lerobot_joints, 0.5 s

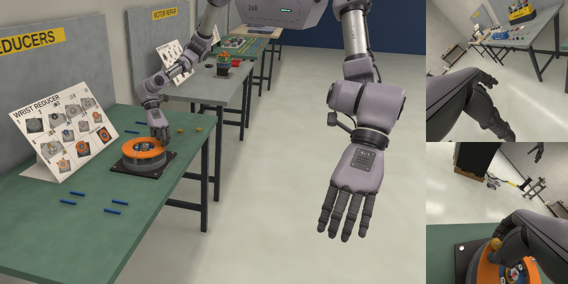R joints -20 29 100 63 -64 -74, 292 -332 94, 1 -1 -100, 39 92 -1, 31, tips 15 24 125, 23 70 125, 5 70 126, -11 40 66, -27 37 59. L joints 22 23 86 23 -72 -2, 592 424 300, 0 0 -100, -100 0 0, 96, tips 15 12 123, 26 -105 124, 5 -106 125, -16 -106 122, -40 -102 103. Torso joints 732. Base. Camera 1125 490 692, -73 -50 -46, -57 82 3
{"right_j1.pos": -19.7, "right_j2.pos": 29.2, "right_j3.pos": 99.9, "right_j4.pos": 63.1, "right_j5.pos": -64.1, "right_j6.pos": -73.7, "right_grip.pos": 32, "right_thumb_x.pos": 14.9, "right_thumb_y.pos": 23.9, "right_thumb_z.pos": 124.6, "right_index_x.pos": 22.5, "right_index_y.pos": 69.6, "right_index_z.pos": 125.3, "right_middle_x.pos": 5.0, "right_middle_y.pos": 69.5, "right_middle_z.pos": 125.7, "right_ring_x.pos": -11.3, "right_ring_y.pos": 40.1, "right_ring_z.pos": 66.1, "right_little_x.pos": -27.0, "right_little_y.pos": 37.4, "right_little_z.pos": 59.1, "left_j1.pos": 22.4, "left_j2.pos": 22.9, "left_j3.pos": 86.2, "left_j4.pos": 23.3, "left_j5.pos": -71.9, "left_j6.pos": -1.6, "left_grip.pos": 100, "left_thumb_x.pos": 15.0, "left_thumb_y.pos": 12.0, "left_thumb_z.pos": 123.1, "left_index_x.pos": 25.9, "left_index_y.pos": -105.4, "left_index_z.pos": 124.4, "left_middle_x.pos": 5.0, "left_middle_y.pos": -106.2, "left_middle_z.pos": 125.3, "left_ring_x.pos": -16.1, "left_ring_y.pos": -106.3, "left_ring_z.pos": 121.7, "left_little_x.pos": -39.7, "left_little_y.pos": -102.0, "left_little_z.pos": 103.2, "t1.pos": 731.6, "forward.pos": 0.0, "left.pos": 0.0, "turn_left.pos": 0.0}

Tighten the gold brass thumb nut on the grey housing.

{"right_j1.pos": -2.3, "right_j2.pos": 20.9, "right_j3.pos": 86.6, "right_j4.pos": 53.0, "right_j5.pos": -103.4, "right_j6.pos": -118.7, "right_grip.pos": 32, "right_thumb_x.pos": 15.0, "right_thumb_y.pos": 24.0, "right_thumb_z.pos": 124.6, "right_index_x.pos": 22.4, "right_index_y.pos": 69.7, "right_index_z.pos": 125.3, "right_middle_x.pos": 5.0, "right_middle_y.pos": 70.0, "right_middle_z.pos": 125.8, "right_ring_x.pos": -11.5, "right_ring_y.pos": 40.1, "right_ring_z.pos": 65.6, "right_little_x.pos": -27.1, "right_little_y.pos": 37.6, "right_little_z.pos": 59.0, "left_j1.pos": 22.3, "left_j2.pos": 23.0, "left_j3.pos": 86.3, "left_j4.pos": 23.4, "left_j5.pos": -71.9, "left_j6.pos": -1.5, "left_grip.pos": 100, "left_thumb_x.pos": 15.0, "left_thumb_y.pos": 12.0, "left_thumb_z.pos": 123.1, "left_index_x.pos": 25.9, "left_index_y.pos": -105.4, "left_index_z.pos": 124.4, "left_middle_x.pos": 5.0, "left_middle_y.pos": -106.2, "left_middle_z.pos": 125.3, "left_ring_x.pos": -16.1, "left_ring_y.pos": -106.3, "left_ring_z.pos": 121.7, "left_little_x.pos": -39.7, "left_little_y.pos": -102.0, "left_little_z.pos": 103.2, "t1.pos": 731.6, "forward.pos": -0.2, "left.pos": -0.2, "turn_left.pos": 0.0}
